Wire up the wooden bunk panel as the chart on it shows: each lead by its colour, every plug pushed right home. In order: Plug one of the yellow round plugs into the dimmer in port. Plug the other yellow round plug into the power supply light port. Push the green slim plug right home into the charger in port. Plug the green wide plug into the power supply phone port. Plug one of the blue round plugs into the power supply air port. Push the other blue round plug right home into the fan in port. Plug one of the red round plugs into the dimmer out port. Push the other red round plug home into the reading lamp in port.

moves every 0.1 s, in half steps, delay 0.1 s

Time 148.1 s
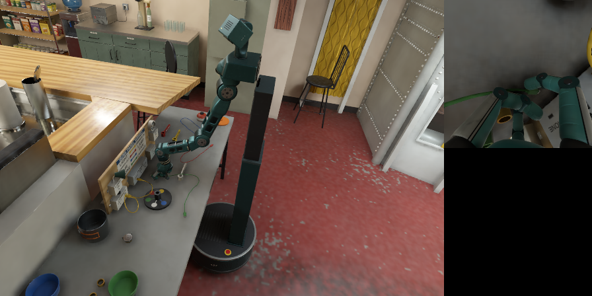C538 R423818573460591506410459515030t500529604i518510636m482510636e491733575

R500508500i501501502
Rt500499498m499501502
Ri502501502
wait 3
R501508503
hold
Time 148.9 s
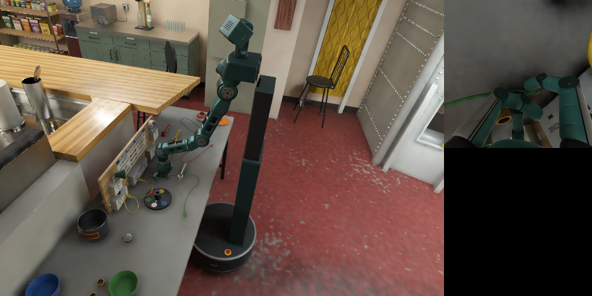C538 R422819573459591506410459515029t500529604i517510635m482510635e490733575

hold
hold
Rt500475531i497498502m503498502
Rt500471533
Rt500474527
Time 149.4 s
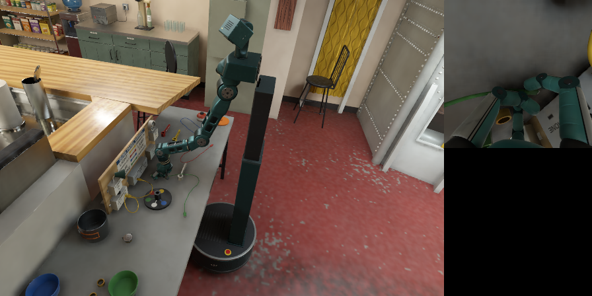C538 R422819573459591506410459515027t500526610i517510635m483510635e490733575

Ri497498501m503498501
Ri496497500m504498500
Ri495497500m504497500
Rm504497500
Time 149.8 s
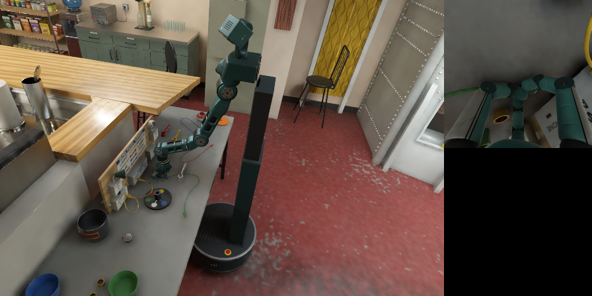C538 R421818573459591506410459515009t500508629i513508637m487508637e489733575

Ri495497500m505497500
Ri495497499
Rt500514488m505497499
Rt500515485
Rt500515484
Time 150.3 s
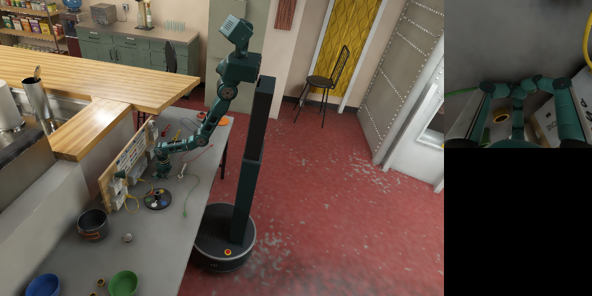C538 R421818573459591506410459515007t500507630i512507638m488507638e490733575

Rt500513484i498499501m502499501
Ri500500502m500500502
Rm499500502
Ri501500502
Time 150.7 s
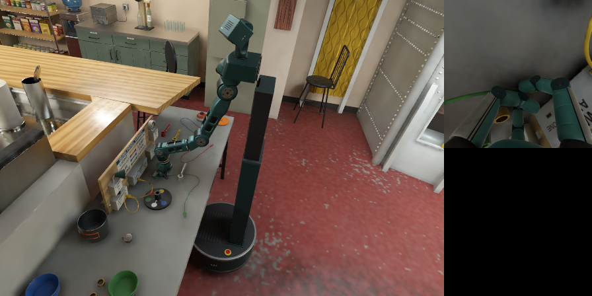C538 R421818573459591506410458515016t500528609i509505636m491505636e490733575

hold
hold
hold
R509506501
R509500501
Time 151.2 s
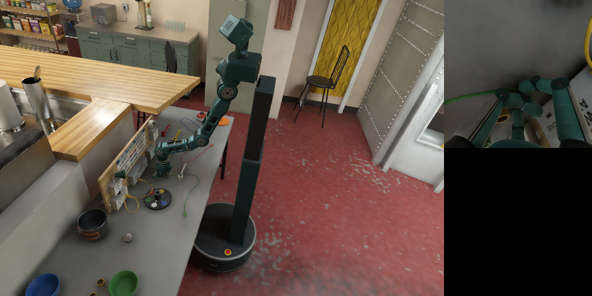C538 R421818573459591506410458515017t500530607i509505636m491505636e490733575

R507488500t500499497
R503478499
R500476500t500499498
R500482500
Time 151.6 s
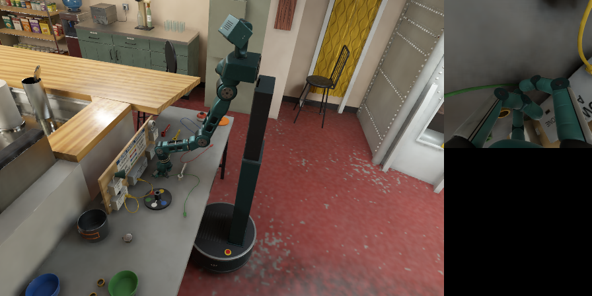C538 R422815573460591506410459515018t500529604i510506638m490506638e492734575

R502490501t500500501
R500496500t500501502
Rt500501502
hold
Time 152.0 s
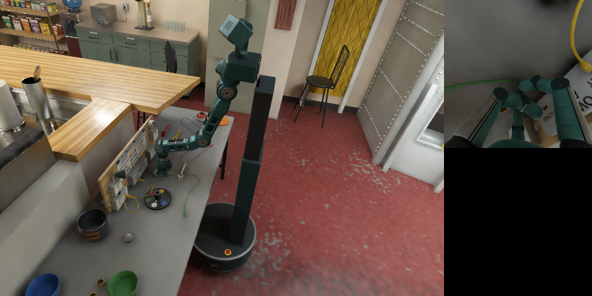C538 R422813573460591506410459515018t500529605i510506638m490506638e493734575

Rt500500498i493496501m507496501
Rt500499497i504502505m496503505
Rt500499498i506503506m494503506
Ri509505507m491505507
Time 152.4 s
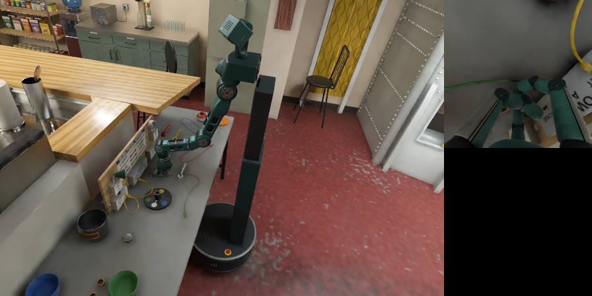C538 R422813573460591506410459515017t500529604i509505641m491505641e493734575

Ri507504505m493504505
Rt500500501i505503505m495503505
Ri505503504m495503504
Rt500501502i504503504m496502504
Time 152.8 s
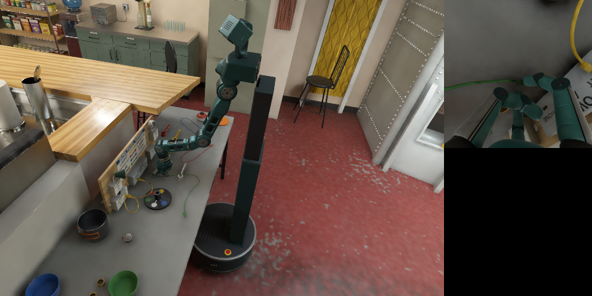C538 R422813573460591506410459515030t500529604i518510648m482510647e493734575

Rt500501502i505503504m496503504
Rm496502503
hold
hold
R497498501500500507500
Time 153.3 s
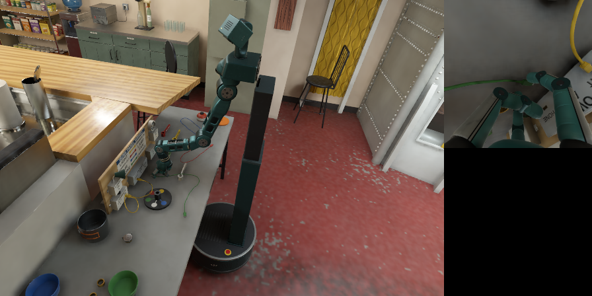C538 R422813573460591506410459515039t500530606i523513652m477513652e493734575

R494494501502500516500
R492488502503500524500
R490484501506500528500
R490486501504502527500
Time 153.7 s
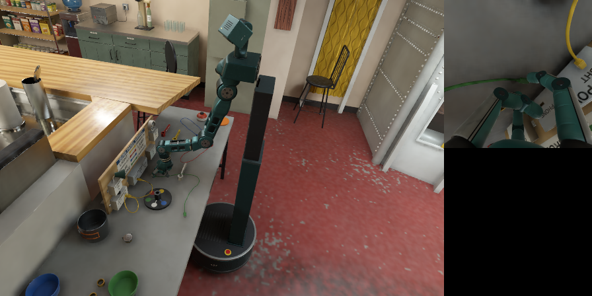C538 R421812573451587507414451514039t500530606i523514652m477514652e498735575

R493490500503500521500
R494494501502500511500
hold
hold
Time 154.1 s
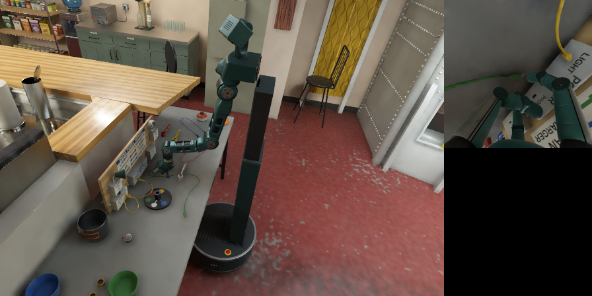C538 R419809574440579510422439513039t500530606i523514652m477514652e504737575

hold
hold
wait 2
R503504499500496500500
R503510499500492500500
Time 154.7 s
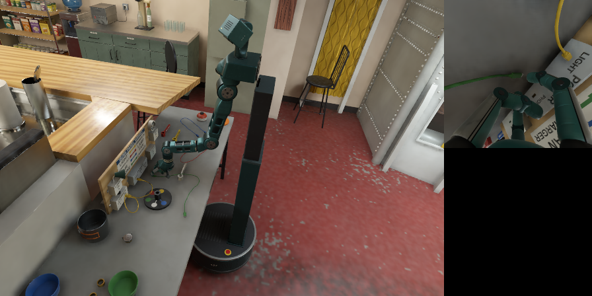C538 R419809574439579510422439513039t500530606i523514652m477514652e504737575

R503518502500488500500
R503520502500486500500
R502522501500490500500
R500520500500494500500
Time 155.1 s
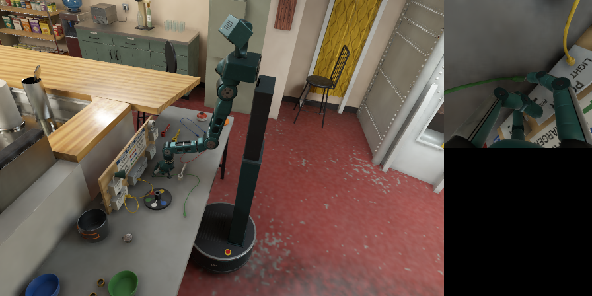C538 R420812574439579505421439507039t500530606i523514652m477514652e504737575

R497514501
R499510502
R500506500
hold
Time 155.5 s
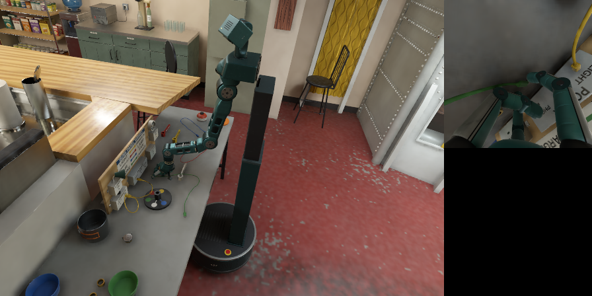C538 R419816574439579504421439505039t500530606i523514652m477514652e503737575

hold
hold
hold
Rm500500501
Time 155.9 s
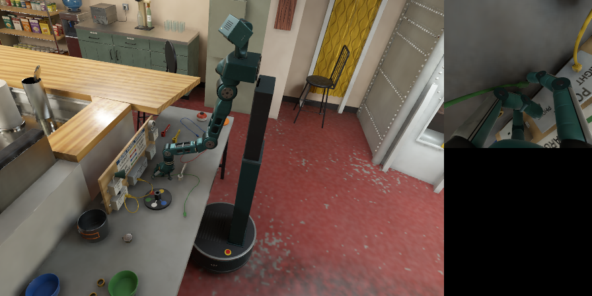C538 R419816574439579504421439505040t500530606i523514652m476514652e503737575

Ri493496501
Ri485491493
Rm507496501
Ri501501499m515491493
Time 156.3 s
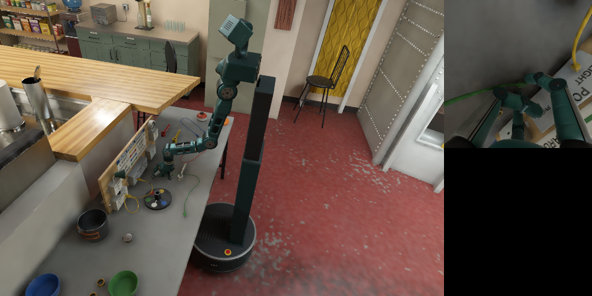C538 R419815574438579503421438505034t500530606i516509651m476514653e503737575

Ri493496500m511494495
R501504498500500500500i487493492m498501499
Ri486492491m506496501
R502504501i491495498m513492493
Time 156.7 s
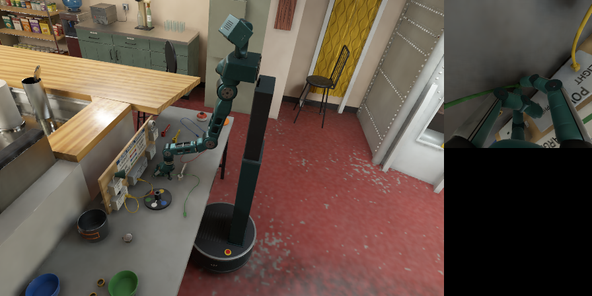C538 R419815574438578504422438505023t500530606i508505647m483510651e503737575

Ri487493489m517490490
Ri487493489
Rt500499499i485491487m513493492
Rt500499498m512493493
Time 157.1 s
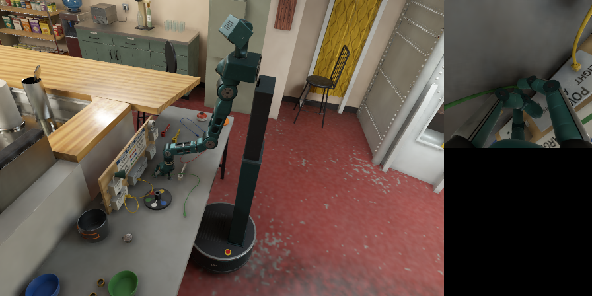C538 R419815574438578504422438505021t500530606i507504646m484509650e503737575

hold
Ri507504499m493504498
hold
Ri507504499m493504498
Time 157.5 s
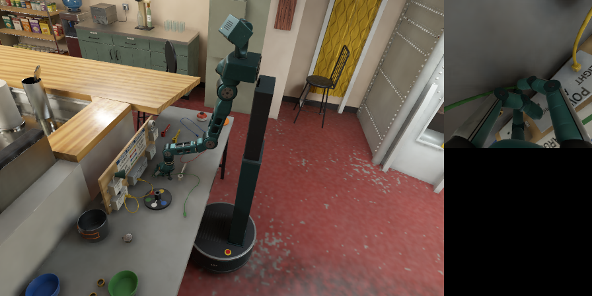C538 R419816574438579504422438505022t500529604i507504644m482510649e503737575

Rt500500501i509505501m492505501
Rt500501502i514508506m497502503
Ri509505505m500500503
Ri505503504m502499503
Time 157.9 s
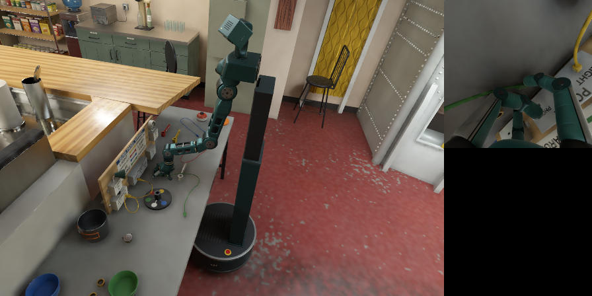C538 R419816574438579504421438505038t500529606i520511647m474515650e503737575

Ri502501503
Ri501501503
hold
hold
R500492500t500477520i510506493m490506493
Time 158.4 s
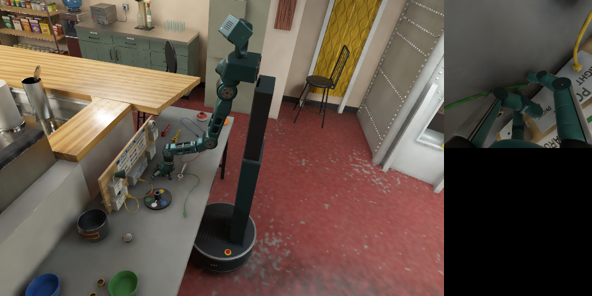C538 R419816574438579504422438505040t500530606i524514652m476514652e503737575

R500484500t500449530i505503485m495503485
R500476500499500497500i503502485m497502485
R502474501500500493500i496498490m504498490
R499480502499500480500i492496497m508496497
